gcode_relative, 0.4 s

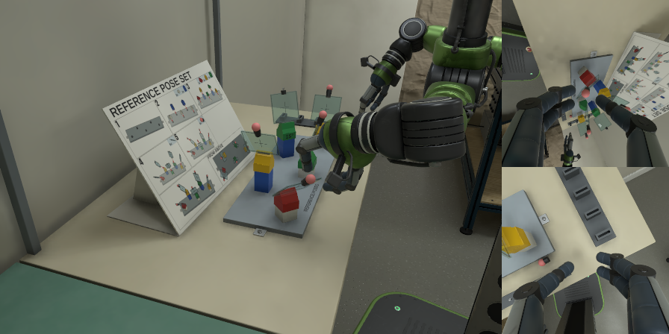R 363 -163 108, 35 -6 -94, -12 -99 2, 32, tips 0 -25 145, 12 24 146, -12 24 146. L 224 440 194, 51 -33 -79, 86 25 45, 29, tips 0 24 145, 12 -22 147, -12 -23 147. Base. Camera -48 1041 550, 51 -72 -47, -82 -57 0

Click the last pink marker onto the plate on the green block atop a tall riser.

T1 G91 G1 X-8.8 Y62.5 Z-30.3 A-5.9 B-9.8 C23.5 S32.3
T2 G91 G1 X0.0 Y0.0 Z0.0 A0.0 B0.0 C0.0 S29.3
